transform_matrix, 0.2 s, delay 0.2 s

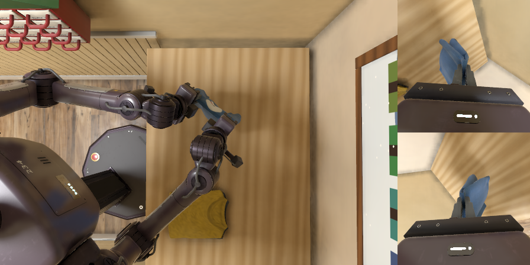R 512 -166 1065, 48 7 -87, -87 -12 -48, 6. L 495 -47 1065, 49 -6 -87, 86 20 47, 7. Base. Camera 425 -166 2092, 0 4 -100, 73 -68 -2
right matrix: 0.145 -0.866 0.478 0.512 -0.989 -0.125 0.075 -0.166 -0.005 -0.484 -0.875 1.065; gripper: 0.006
left matrix: -0.144 0.858 0.492 0.495 0.978 0.199 -0.061 -0.047 -0.150 0.473 -0.868 1.065; gripper: 0.007
base: 0.000 0.000 0.000

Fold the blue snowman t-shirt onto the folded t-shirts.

right matrix: 0.123 -0.859 0.497 0.536 -0.992 -0.103 0.066 -0.175 -0.005 -0.501 -0.865 1.067; gripper: 0.004
left matrix: -0.125 0.853 0.507 0.521 0.981 0.184 -0.067 -0.056 -0.150 0.489 -0.859 1.068; gripper: 0.005
